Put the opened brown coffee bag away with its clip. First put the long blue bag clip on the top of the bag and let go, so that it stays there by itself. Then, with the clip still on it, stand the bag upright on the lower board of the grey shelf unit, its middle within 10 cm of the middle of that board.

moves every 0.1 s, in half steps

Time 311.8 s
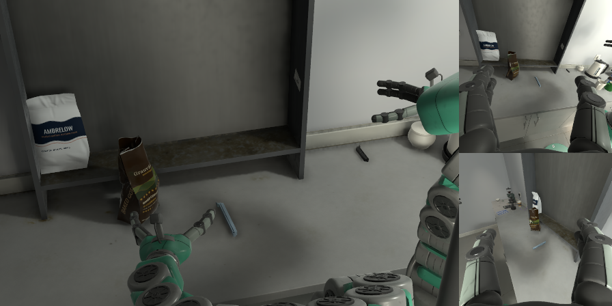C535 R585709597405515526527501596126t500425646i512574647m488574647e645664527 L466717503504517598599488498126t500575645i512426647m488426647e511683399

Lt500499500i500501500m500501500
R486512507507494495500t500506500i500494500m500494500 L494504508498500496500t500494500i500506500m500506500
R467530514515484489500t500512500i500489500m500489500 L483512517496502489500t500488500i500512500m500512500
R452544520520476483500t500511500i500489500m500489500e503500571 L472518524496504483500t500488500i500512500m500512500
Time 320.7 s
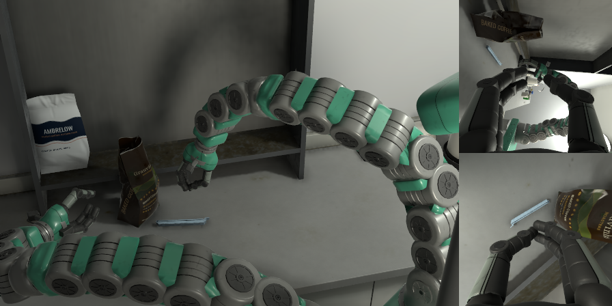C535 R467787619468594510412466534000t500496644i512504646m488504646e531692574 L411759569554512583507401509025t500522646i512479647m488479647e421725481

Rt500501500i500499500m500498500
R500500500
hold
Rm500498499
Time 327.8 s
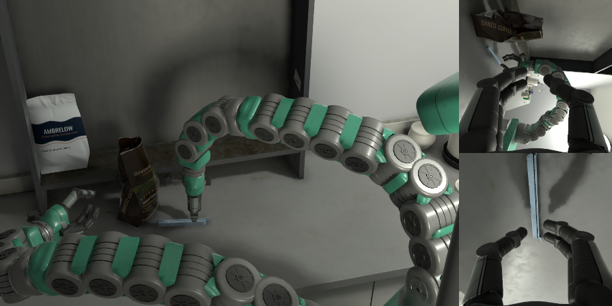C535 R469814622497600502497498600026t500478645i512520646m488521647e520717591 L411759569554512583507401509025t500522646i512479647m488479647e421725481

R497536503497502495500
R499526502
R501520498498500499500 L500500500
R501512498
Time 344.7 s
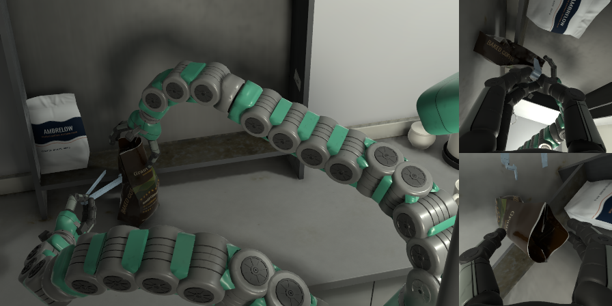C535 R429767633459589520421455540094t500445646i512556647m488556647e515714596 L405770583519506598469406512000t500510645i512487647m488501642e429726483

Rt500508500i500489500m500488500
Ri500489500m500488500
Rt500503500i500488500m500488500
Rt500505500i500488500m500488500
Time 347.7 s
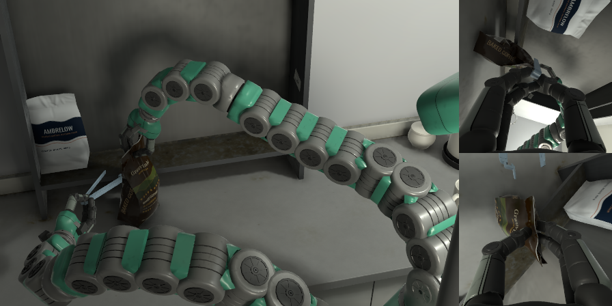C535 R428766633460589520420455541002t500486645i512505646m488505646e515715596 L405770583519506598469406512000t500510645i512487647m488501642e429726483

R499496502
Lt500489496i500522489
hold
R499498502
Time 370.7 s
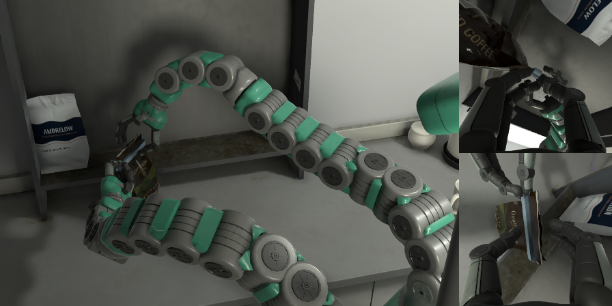C535 R428764635447585494421453540044t500469645i512530647m488530646e519724612 L422770619502504600447415505000t500510645i512488647m488502642e446725509

hold
hold
R502500501
hold
Lt500488495i500518492m500502499
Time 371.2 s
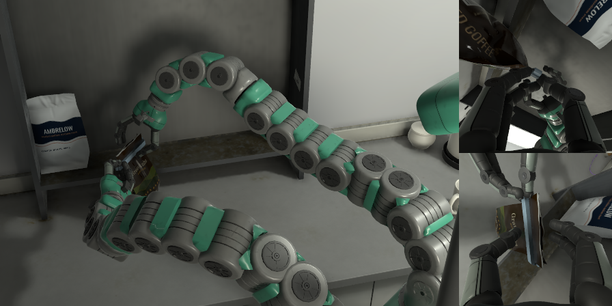C535 R428764635446584492421453540044t500469645i512530647m488530646e518724612 L422770619502505600446416505000t500510645i512488647m488502642e446725509

Lt500495498i500508497m500501500
Lt500501500i500499500m500499500
hold
Lt500501500i500499500m500498500
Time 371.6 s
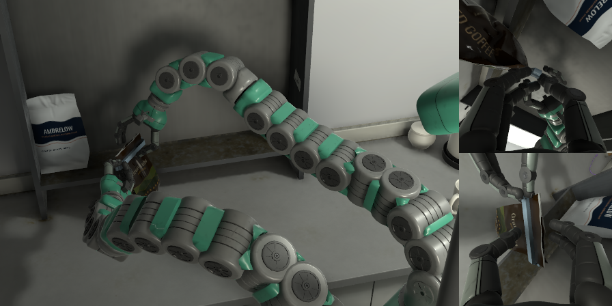C535 R428764635446584492421453540044t500469645i512530647m488530646e518724612 L422770619502505600446416505001t500512646i512486647m488501642e446725509

Lt500502499i500499499m500497500
Lt500504499i500497499m500495500
Lt500510500i500491500m500484503
Lt500511500i500489500m500481504
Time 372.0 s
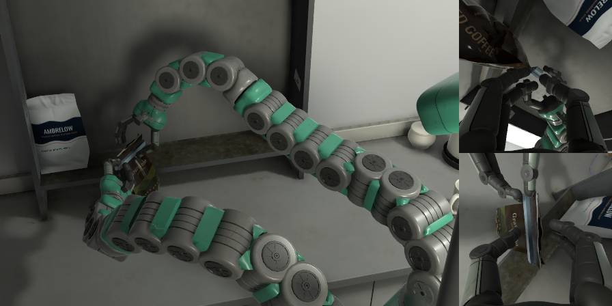C535 R428764635446584492421453540044t500469645i512530647m488530646e518724612 L422770619502505600446416505010t500516645i512483647m488495643e446725509

Li500493500m500483504
Lt500504500i500498500m500489502
hold
Li500501500
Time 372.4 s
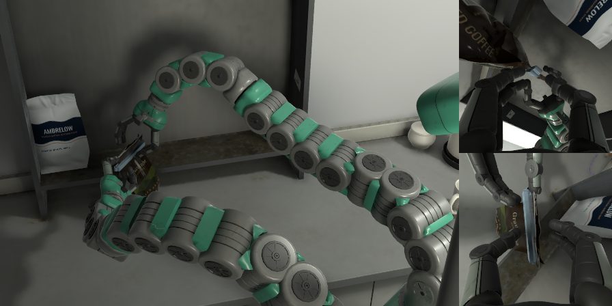C535 R428764635447584492421453540044t500469645i512530647m488530646e518724612 L422770619502505600446416505030t500524645i512476647m488479646e446725509

hold
hold
hold
hold
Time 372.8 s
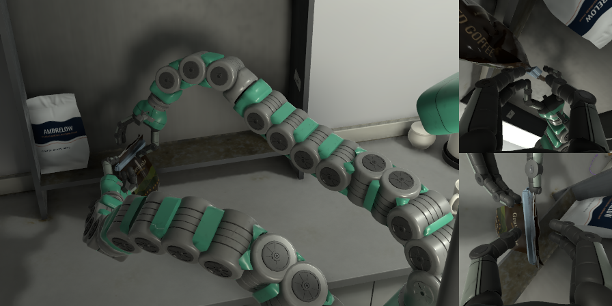C535 R428764635447584492421453540044t500469645i512530647m488530646e518724612 L422770619502505600446416505030t500524645i512476647m488478646e446725509

hold
L501500498
L500500487
L499498470
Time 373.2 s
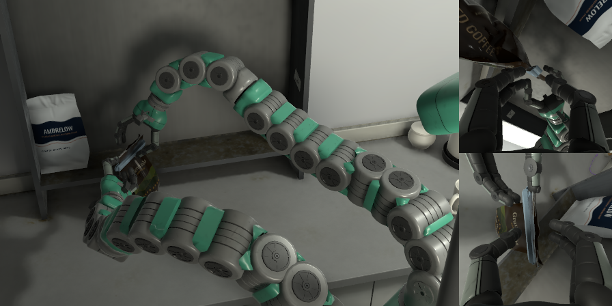C535 R428764635447584492421454540044t500469645i512530647m488530646e518724612 L423770618502505600446416505030t500524645i512476647m488478646e446724508

L500494450497500500500
L502488436494500500500
L505480429491500498500
L508474423487502500500
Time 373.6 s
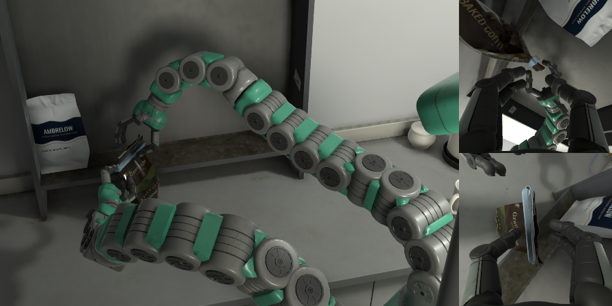C535 R428764635447584492421454540044t500469645i512530647m488530646e518724612 L423767605501509600446416508030t500524645i512477647m488478646e445718495

L509468424483502499500
L515460426479502498500
L515458429476502498500
L514456431474500499500
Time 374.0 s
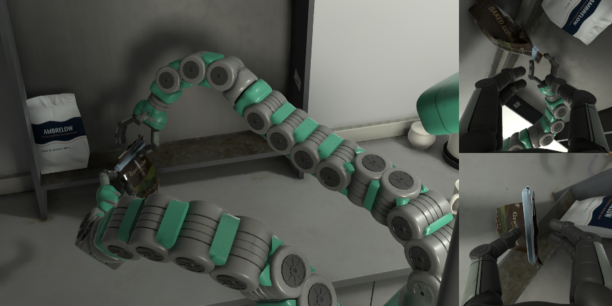C535 R428764635447584492421454540044t500469645i512530647m488530646e518724612 L426760588502523597445419520030t500524645i512477647m488478646e451701481

L515464436477500499500
L514466444480502499500e552424489
R500500500 L508478462486502498500e537450500
hold
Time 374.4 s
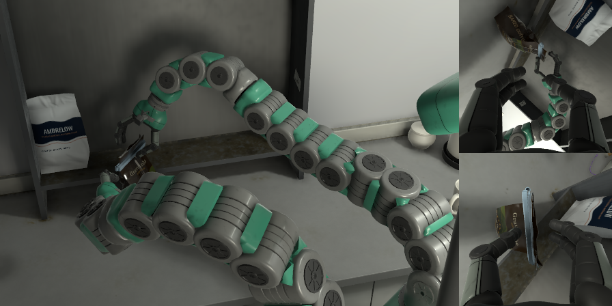C535 R428764635447584492421454540044t500469645i512530647m488530646e518724612 L429753576502537593444423531030t500524645i512477647m488478646e461686477

hold
hold
hold
hold
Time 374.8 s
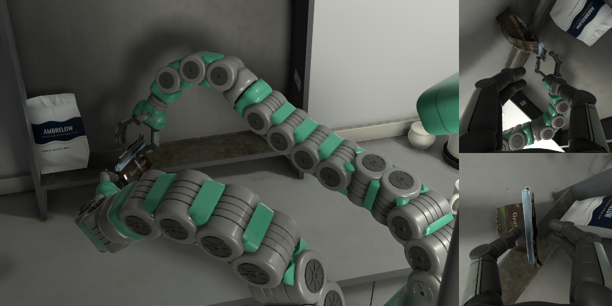C535 R428764635447584492421454540044t500469645i512530647m488530646e518724612 L429753576502537593444423532030t500524645i512477647m488478646e461686477

hold
hold
hold
hold
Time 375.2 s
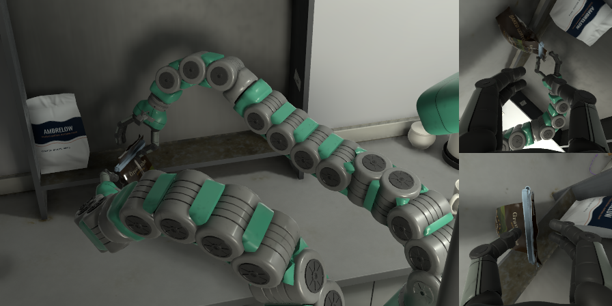C535 R428764635446584492421453540044t500469645i512530647m488530646e518724612 L429753576502537593444423532030t500524645i512477647m488478646e461686477

hold
hold
hold
hold
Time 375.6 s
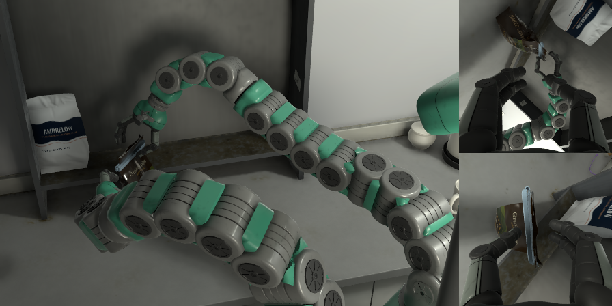C535 R428764635447584492421453540044t500469645i512530647m488530646e518724612 L429753576502537593444423532030t500524645i512477647m488478646e461686477

hold
hold
hold
hold
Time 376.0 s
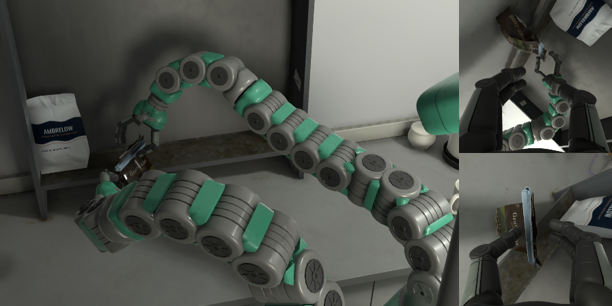C535 R428764635447584492421454540044t500469645i512530647m488530646e518724612 L429753576502537593444423532030t500524645i512477647m488478646e461686477

hold
hold
Rt500504500i500495500m500496500
Rm500495500
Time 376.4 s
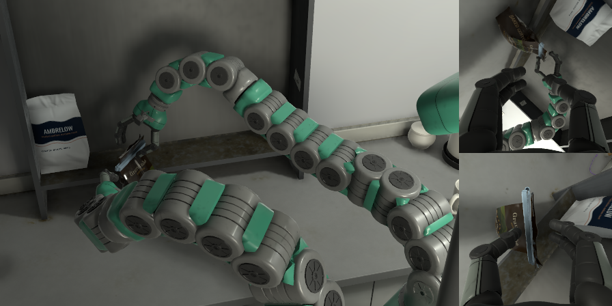C535 R428764635447584492421453540043t500469645i512529647m488529646e518724612 L429753576502537593444423532030t500524645i512477647m488478646e461686477

Rt500504500i500495500
Rt500504500i500495500m500495500
R501500498t500504500i500495500m500495500
Rt500504500i500495500m500495500
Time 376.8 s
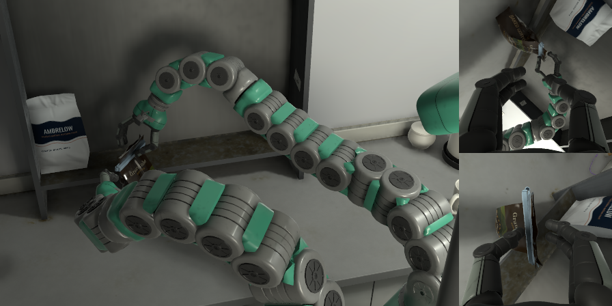C535 R428764635447584492421454540031t500475645i512523647m488523646e519724612 L429753576502537593444423532030t500524645i512477647m488478646e461686477

R500500500t500504500i500495500m500495500
Rt500504500i500495500m500495500
Rt500504500i500495500m500495500
Rt500504501i500495500m500495500
